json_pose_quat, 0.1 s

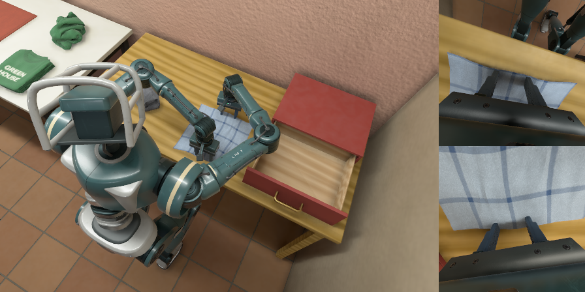R 530 -148 813, 1 0 -100, -17 99 0, 54. L 283 -155 813, -2 0 -100, -7 100 0, 54. Base. Camera -179 -403 1801, 47 19 -86, 46 -89 6
{"right": {"position": [0.530, -0.148, 0.813], "rotation": [0.003, -0.085, 0.996, 0.000], "gripper": 0.054}, "left": {"position": [0.283, -0.155, 0.813], "rotation": [0.010, 0.034, -0.999, 0.001], "gripper": 0.054}, "base": [0.000, 0.000, 0.000]}

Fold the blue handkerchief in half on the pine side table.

{"right": {"position": [0.530, -0.149, 0.808], "rotation": [0.001, -0.085, 0.996, -0.002]}, "left": {"position": [0.283, -0.154, 0.810], "rotation": [0.010, 0.034, -0.999, -0.001]}}
